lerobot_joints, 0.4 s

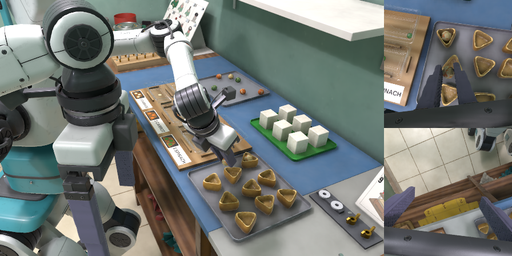R joints -6 119 32 106 -54 103 -150, 342 -376 261, 0 0 -100, 0 100 0, 128. L joints 102 -10 -101 69 -98 100 126, 516 -18 82, 32 39 -87, 76 -65 -1, 22. Torso joints 258. Base. Camera 485 -688 616, -8 83 -55, 100 8 -1
{"right_j1.pos": -5.8, "right_j2.pos": 119.4, "right_j3.pos": 31.9, "right_j4.pos": 105.9, "right_j5.pos": -54.2, "right_j6.pos": 103.0, "right_j7.pos": -149.9, "right_grip.pos": 100, "left_j1.pos": 102.1, "left_j2.pos": -10.0, "left_j3.pos": -101.4, "left_j4.pos": 68.9, "left_j5.pos": -97.7, "left_j6.pos": 100.2, "left_j7.pos": 125.6, "left_grip.pos": 17, "t1.pos": 258.4, "forward.pos": 0.0, "left.pos": 0.0, "turn_left.pos": 0.0}

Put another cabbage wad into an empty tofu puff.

{"right_j1.pos": -5.7, "right_j2.pos": 119.3, "right_j3.pos": 31.8, "right_j4.pos": 105.8, "right_j5.pos": -54.2, "right_j6.pos": 103.0, "right_j7.pos": -150.0, "right_grip.pos": 100, "left_j1.pos": 101.2, "left_j2.pos": -12.5, "left_j3.pos": -101.7, "left_j4.pos": 66.1, "left_j5.pos": -98.3, "left_j6.pos": 99.4, "left_j7.pos": 125.3, "left_grip.pos": 17, "t1.pos": 258.4, "forward.pos": 0.0, "left.pos": 0.0, "turn_left.pos": 0.0}
